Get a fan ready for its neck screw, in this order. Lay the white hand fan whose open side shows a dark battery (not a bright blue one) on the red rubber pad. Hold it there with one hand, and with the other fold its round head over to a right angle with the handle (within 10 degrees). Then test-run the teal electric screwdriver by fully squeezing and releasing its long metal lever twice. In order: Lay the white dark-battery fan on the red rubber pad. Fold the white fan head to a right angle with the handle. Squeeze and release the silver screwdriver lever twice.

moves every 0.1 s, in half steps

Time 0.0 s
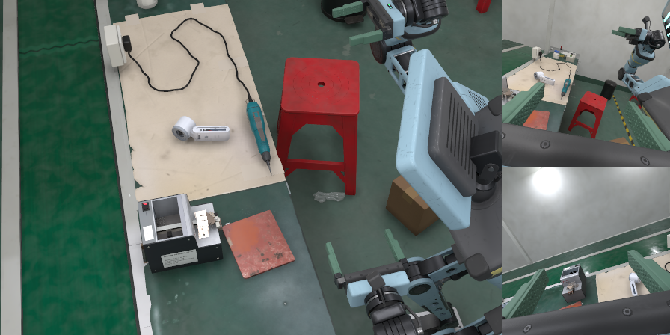C552 R547743540403506475476513596110e592804594 L548770416479506598598496521110e591834339

hold
R492510500500500498500
R479524501502502492494
R460544505503502486500
R443562507504502482496
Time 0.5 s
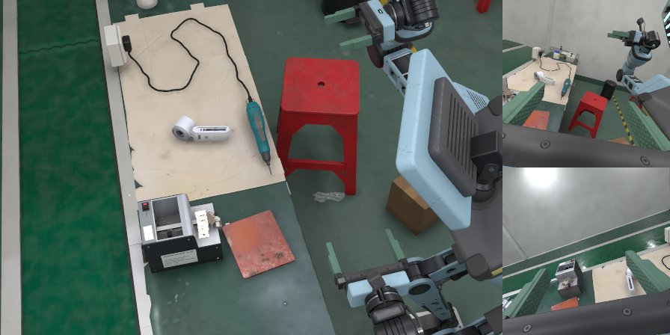C552 R541750540404514476478513597100e590807593 L548770415479506598598496521110e591834339

R433576507505504479500
R431580506507504477496
R430580508507504477500
R428580508505506477496
R428580508505506477500
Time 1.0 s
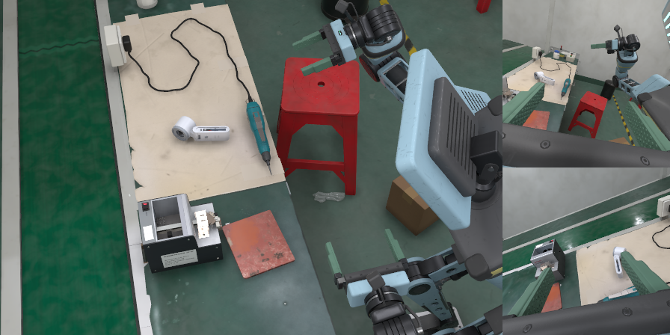C552 R521772542408536482484511598092e586817590 L548770416479506598598496521110e591834339

R430580508505504477496
R432580509505504477500
R432580509505504477496
R432578509507504477500
R435572507507504479500
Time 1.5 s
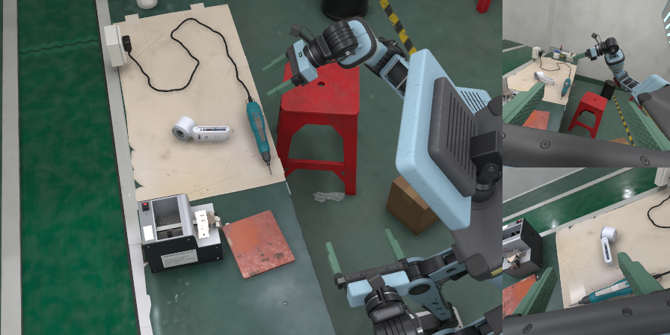C552 R502794544418556487490507599084e588815591 L548770416479506598598496521110e591834339

R443564505505504481496e534402522
R457552508504504484500e550354516
R467540509503504488500e540346497
R467536502501502488500e510380482
R458542503501502486495e485400468
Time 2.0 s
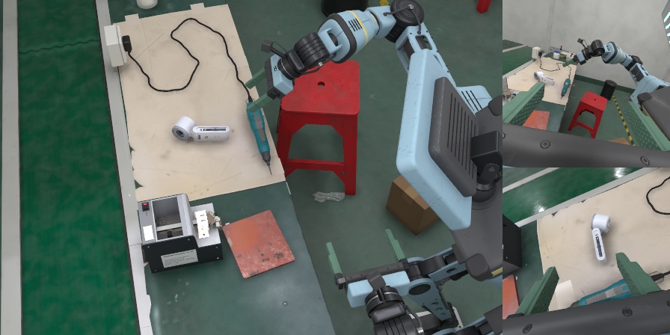C552 R490808546427568492494505600075e595782592 L548770415479506598598496521110e591834339

R448556504504502484500e462398450
R439564504505502481497e441418443
R436566503505504479500
R440564502505504481500
R455550500503502486500
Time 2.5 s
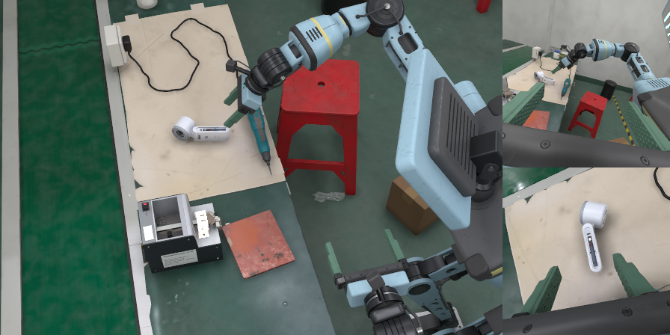C552 R475826547441581498498501600072e579765577 L548770416479506598598496521110e591834339

R471528499502500492500
R486510497
R497502497500500500497
R498498500500500500497
R500498500
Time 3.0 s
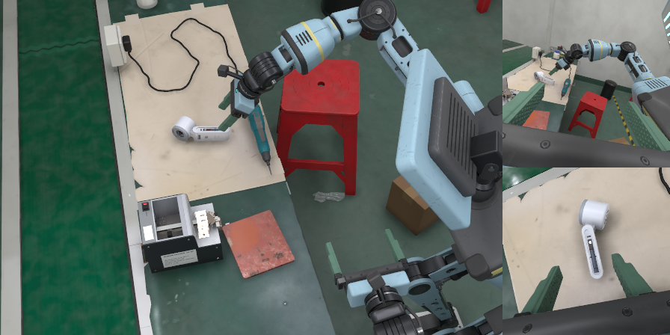C552 R472828547443582499498500600069e574765574 L548770416479506598598496521110e591834339

hold
hold
R495514503
R490532506500500500494
R484554509
R479566510500498500493
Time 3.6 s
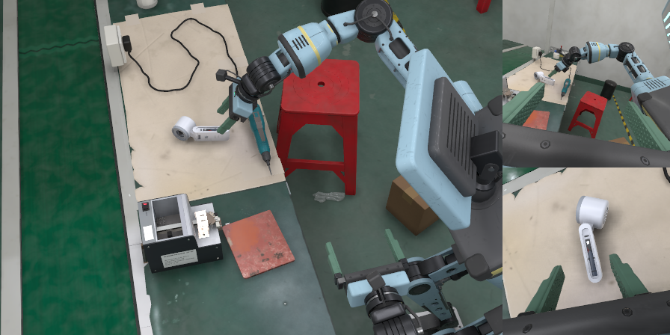C552 R470835548443582499498500600063e571767573 L548770416479506598598496521110e591834339

R482564508
R485554505500500502494
R487542501500500502500
R492534500
R496518501
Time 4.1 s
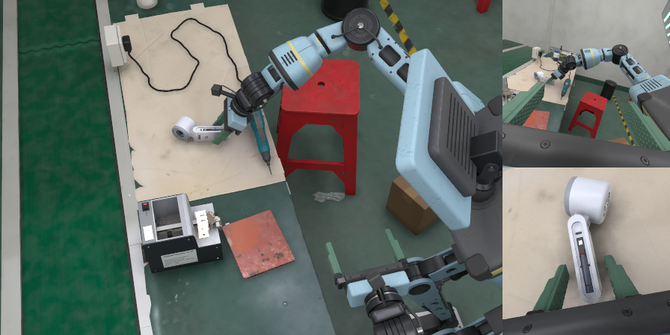C552 R466849549443582498497500600050e565772571 L548770416479506598598496521110e591834339

hold
hold
R500500500500500500460
R500500500500500500460
R500500500500500500460
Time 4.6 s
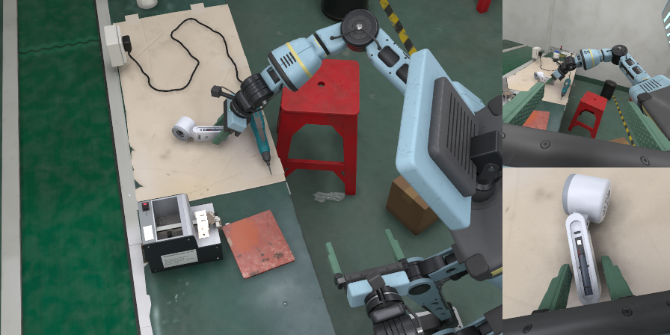C552 R466850550443582498497500600034e565772570 L548770416479506598598496521110e591834339

R500500500500500500465
hold
hold
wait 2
R501480494500492500500
R503456488500484500500
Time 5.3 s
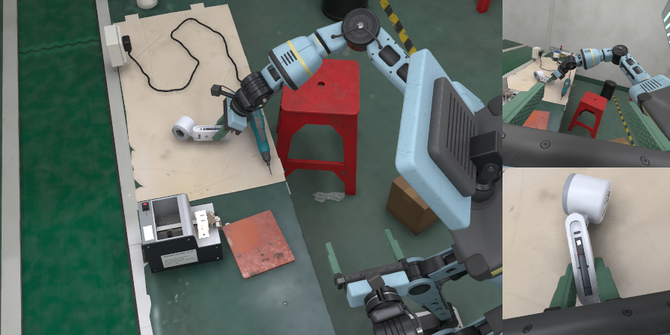C552 R466847549443582496493500600023e565772571 L548770416479506598598496521110e591834339

R505428481500476500500
R510410476500468500500
R516406469500464500500
R521416462500462500500 L500502502498500500494
R532434450500462500500 L493512504494498499500
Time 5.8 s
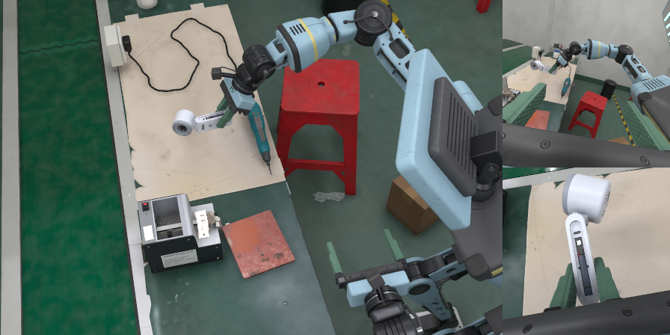C552 R470824540447582478462500592023e572771576 L548771416479507598598496521104e591834339

R545452439500462500500 L484526509489494495484
R558472427498462500500 L474542516481492492500
R566488419498462500500 L466554523476490490484
R569496415500464500500e513510513 L461562526472488489500
R569498414500464500500 L462566524470486489484
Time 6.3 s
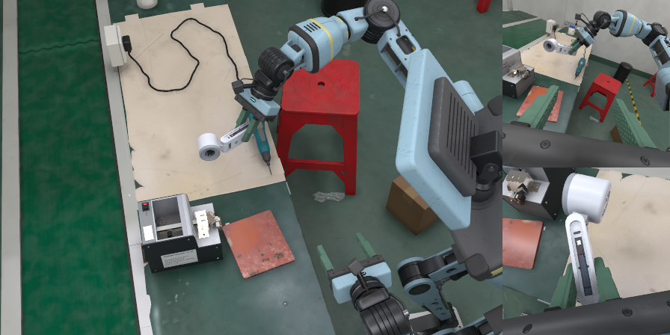C552 R488818519457582462432499573023e577772580 L539784421472529592595493531067e589830339

R564504412499462498500 L462566524470486489500
R555510414499462498500 L461566526470486489484
R541518421500462500500 L459566525470488489500
R527522430500462502500 L460564523470488489484
R515528436500462502500 L462564522470486489500
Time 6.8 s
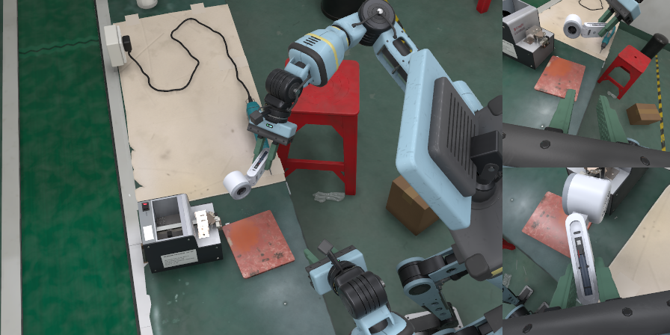C552 R499822498474582449410499544023e573771577 L528802428467557575589493544030e584824342

R508530438499462504500 L464564522470486489484
R504532439499464504500 L462564522470488489500
R500536440499464504500 L464564524470488489484
R497538442499462504500 L466566523469486491500
R496540446499464504500 L470568522471488491500
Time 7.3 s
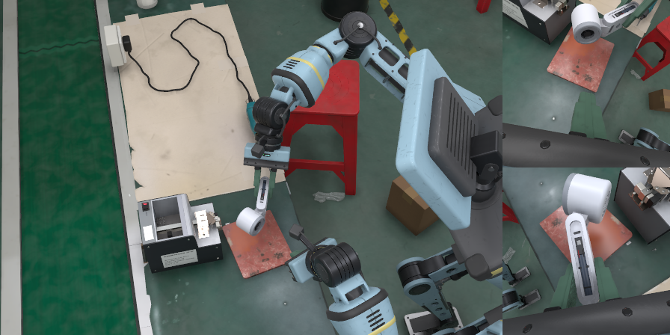C552 R500832482491582443401496510023e561773567 L518821435466579552583499556000e576819352

R499538452499468504500 L472572524483494494500
R501538461500474502500 L473574527
R501538471500486502500 L482562523
R501540478 L490542516
R504538482500500500500 L496520507
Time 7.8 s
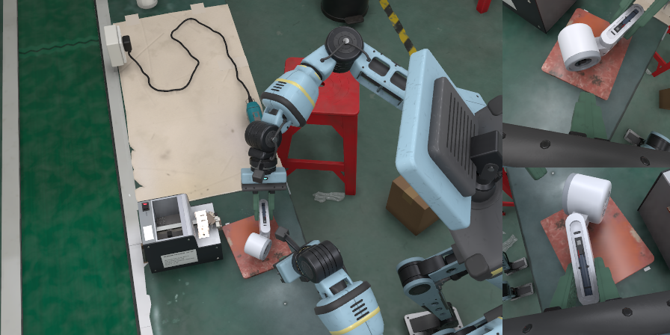C552 R500843473498582442400494494023e552777559 L512836440467582547582500557000e574823358

R505534487
R504520493
hold
hold
hold
R500504502
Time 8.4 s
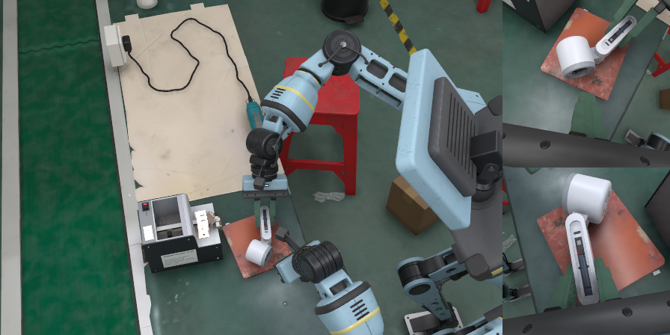C552 R501847471498582443400494494023e551779557 L512836440467582547582500557000e574824358

R500508502
R500510500
R500500500
hold
hold
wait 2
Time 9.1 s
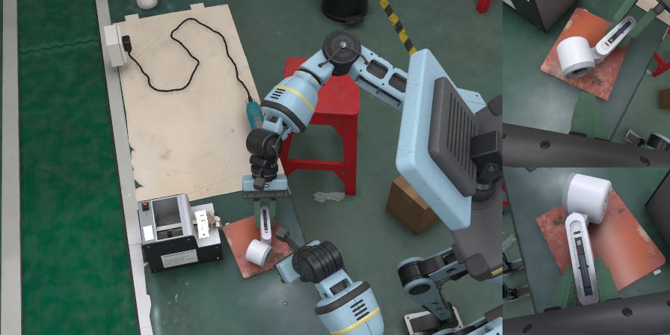C552 R501847472498582443400494494023e551779557 L512836440467582547582500557000e574824358

hold
L492518506
L485536511
L480544516
L477538517
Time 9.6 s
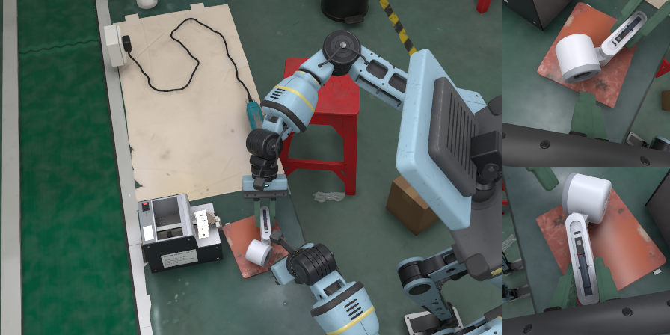C552 R501847472498582443400494495023e551779557 L509844443467582547582500557000e574826361

L476524515500502500500
L473508510500504500500
L471500508500508500500
L472498506500512500500
L471500508500514502500
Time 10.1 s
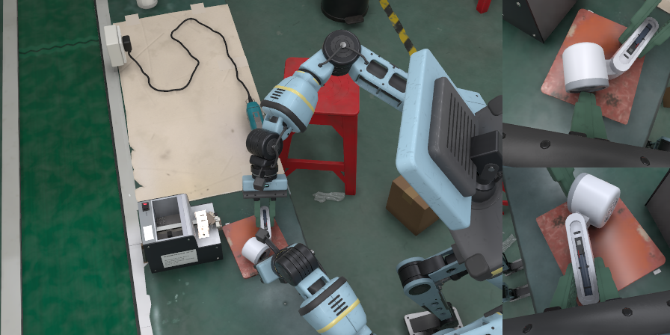C552 R501847472498582443400494495023e551779557 L501846445471582549586500551000e571826367

L471500508500516502500
L473500510500516500500
L474500514500516500500
L478500515500516500500
L480500514500516500500
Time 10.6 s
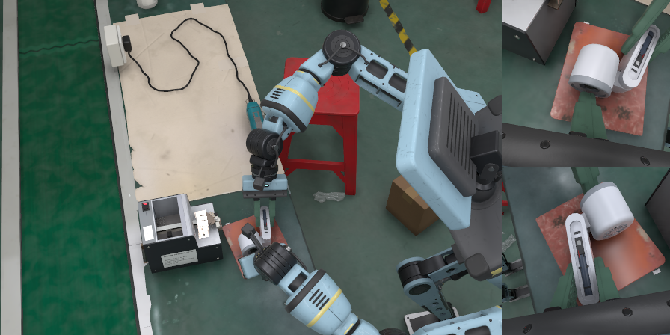C552 R501847472498582442400494495023e551779557 L495846448479582553593499537000e568822375

L485500513502512500500
L491500514502510500500
L496500509
R500502498
R500502498500498500500
hold
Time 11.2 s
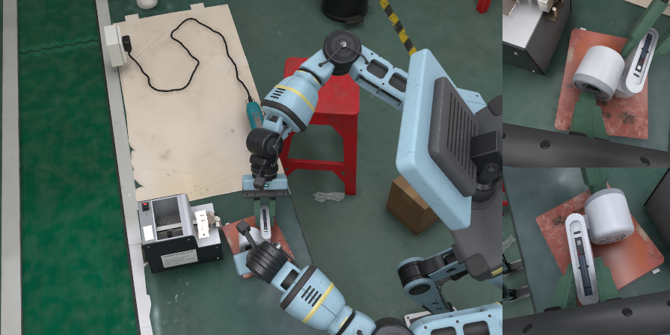C552 R500847472498582442400494495023e551779558 L493846450482582555595500531000e566819380

L500498500500500500500
L501490486
R501502496502498499526 L503476468500500500521
L507450450
R500500500500500500500 L511428443500500500540
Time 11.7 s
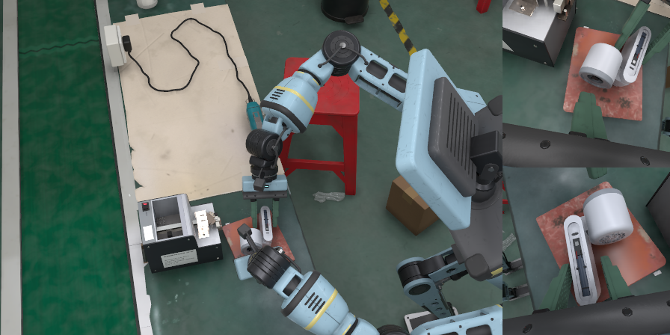C552 R501848471499582443400494494048e551779557 L494838442482582555595500531000e567817375

R498482508 L513418444500500500540
R500462518 L514420448500500500540
R501440533 L512438458500500500540
R501428548500504498483 L509458471500500500538
R503438568500516498500 L505478487
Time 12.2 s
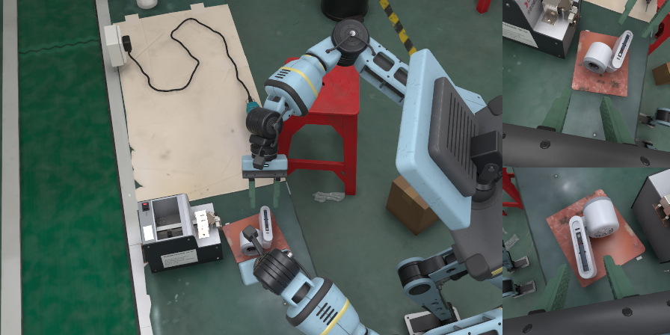C552 R501834480497582442400494497040e556775562 L497821431482582555595500531048e568809366

R507458584499528496468
R509472593499534494500
R510478597499536494481
R512482599499536496500e567530563
R511484601501536496500e564542558
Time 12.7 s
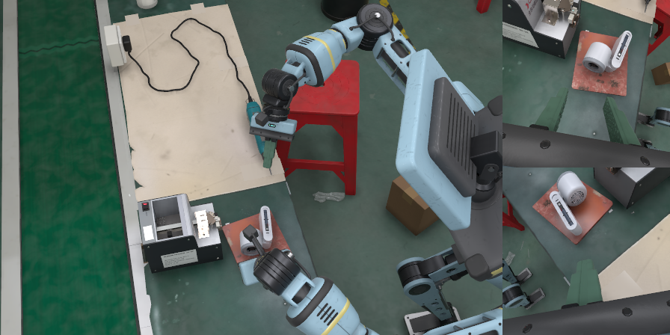C552 R503827507482581445405499530000e573778580 L497821431482582555595500531050e568809366

R511488603501534496500
R510490605500532498500
R510496607502530500500
R510498605502530500500
R511498603502530500500
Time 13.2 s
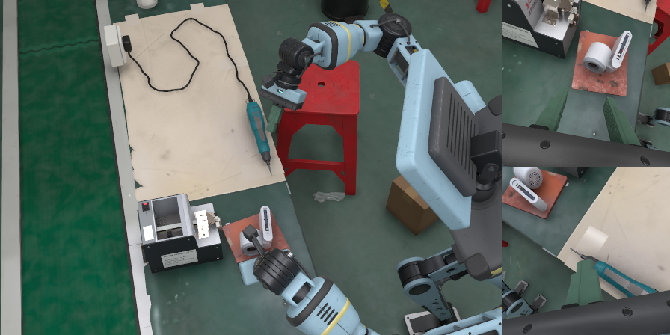C552 R506825535467581452418500557000e590796593 L497821431482582555595500531050e568809366

R510498597502528499500
R507498576500522498500
R504500552500514500500
R502500527502508500500
hold
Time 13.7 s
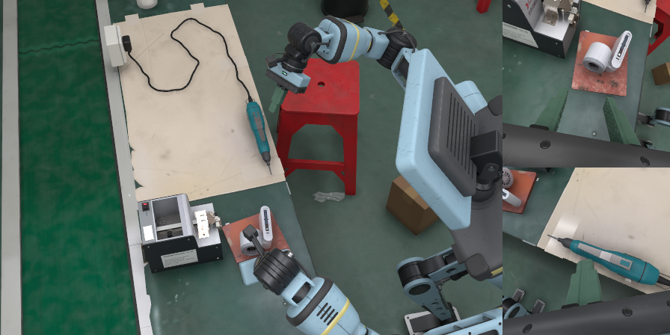C552 R508825550460582458427500569000e596810595 L497821431482582555595500531050e568809366

hold
hold
R491512494
R481526483
R470542470
